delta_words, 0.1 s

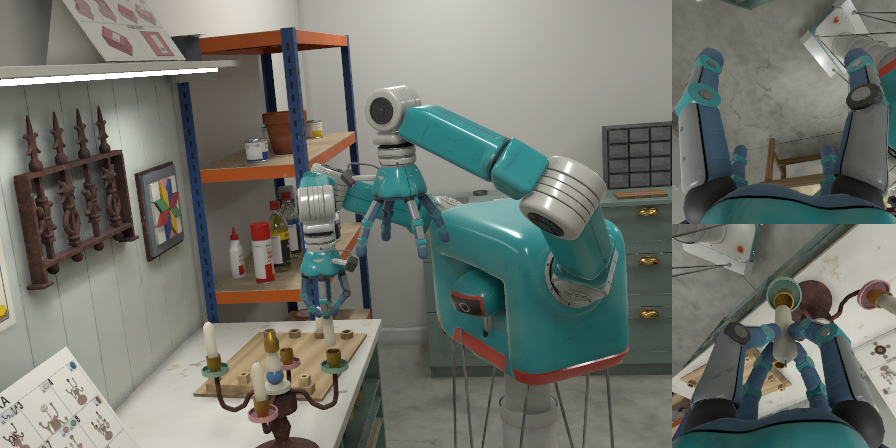R -60 464 1437, 0 100 0, -100 0 7, 15, tips 0 -14 122, 14 0 123, 0 15 123, -15 0 122. L 82 285 1197, 0 100 0, -32 0 95, 126, tips 0 73 123, 73 0 123, 0 -73 123, -73 0 123. Base. Camera 774, -2 20 98, 100 9 0

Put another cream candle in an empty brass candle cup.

R down 1 tipaway 0 close 15t500511494i482500490m500481490r517500490 L right 0
